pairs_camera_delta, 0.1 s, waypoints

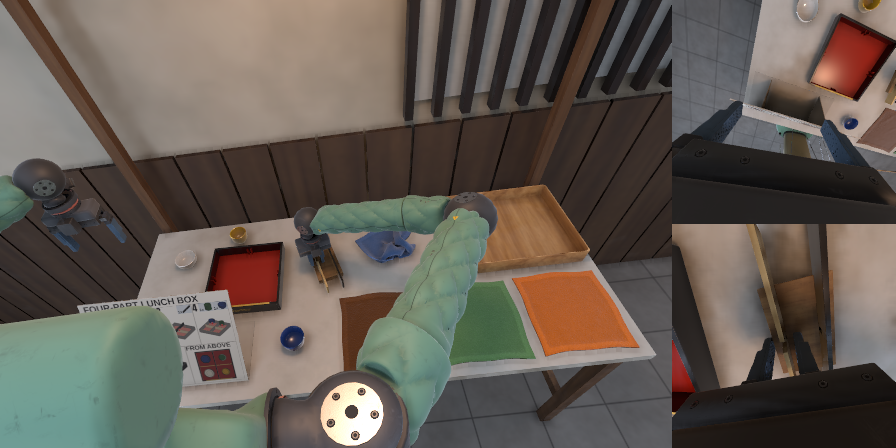R -68 130 1291, 10 67 74, 94 -30 15, 27. L -604 44 921, 10 67 74, 98 -19 3, 110. Base. Camera 1878, -10 -66 -74

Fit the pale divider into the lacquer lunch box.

R: position x=+0 y=+3 z=+3 rotation rx=+0.1 ry=+0.0 rz=+0.0 | L: position x=+0 y=+0 z=-1 rotation rx=+0.1 ry=-0.1 rz=+0.0 | base forward=+0 left=+0 turn_left=+0.0
